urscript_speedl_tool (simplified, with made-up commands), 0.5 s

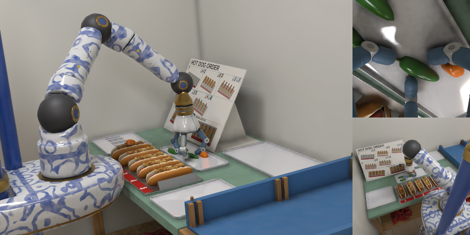R -12 606 1852, 1 100 0, 72 -1 -70, 41, tips 0 -29 132, 24 14 132, -24 14 132. Base. Camera 609, -2 24 97, 100 9 0

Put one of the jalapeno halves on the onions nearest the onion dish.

speedl(in_tool([-0.003, -0.003, 0.003, 0.00, 0.00, 0.00]), a=5)
rq_move(203)
set_thumb([0.000, 0.012, -0.001])
set_index([-0.010, -0.006, 0.001])
set_middle([0.011, -0.006, 0.000])
set_base([0.000, 0.000, 0.000])
